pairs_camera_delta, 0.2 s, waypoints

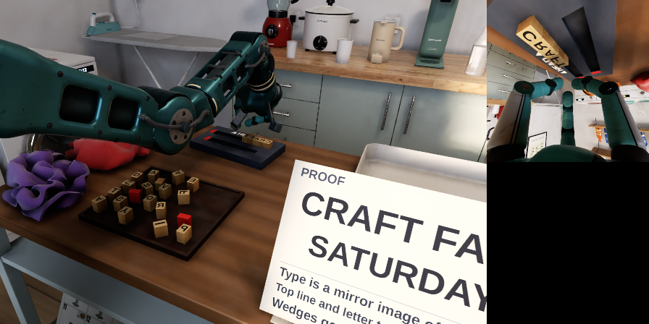R -4 -107 895, -35 41 84, -93 -26 -26, 16, tips 0 -18 150, 14 8 149, -13 8 149. Base. Camera 406, 2 -88 -47

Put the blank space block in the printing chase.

position x=-9 y=-3 z=-6 rotation rx=+1.4 ry=+12.8 rz=+19.3 grip=+9 thumb thumb_x=+0 thumb_y=-4 thumb_z=+3 index index_x=+5 index_y=+3 index_z=+4 middle middle_x=-5 middle_y=+4 middle_z=+4 | base forward=+0 left=+0 turn_left=+0.0
